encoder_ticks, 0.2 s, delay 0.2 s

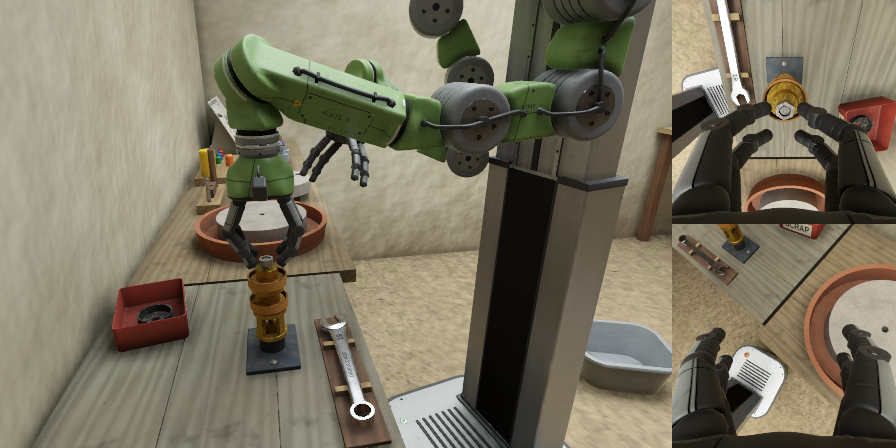R joints 32 -30 14 148 154 149 169, 328 -192 185, 46 35 -82, 50 -86 -9, 126, tips 18 -74 147, 18 74 147, -18 74 147, -18 -74 147. L joints -11 3 70 36 126 140 -58, 554 107 160, -1 0 -100, 97 -25 0, 28, tips 19 22 147, 18 -22 146, -18 -21 146, -18 21 147. Torso joints 745. Base. Camera 670 680 425, -35 -87 -36, -93 37 -1
2407,1705,2209,3730,3806,3742,3970,126,18,-74,147,18,74,147,-18,74,147,-18,-74,147,1926,2087,2840,2454,3485,3640,1393,28,19,22,147,18,-22,146,-18,-21,146,-18,21,147,745,0,0,2048

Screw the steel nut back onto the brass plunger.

2407,1705,2209,3730,3806,3742,3970,126,18,-74,147,18,74,147,-18,74,147,-18,-74,147,1933,2167,2697,2549,3431,3708,1931,28,19,22,147,18,-22,146,-18,-21,146,-18,21,146,745,0,0,2048
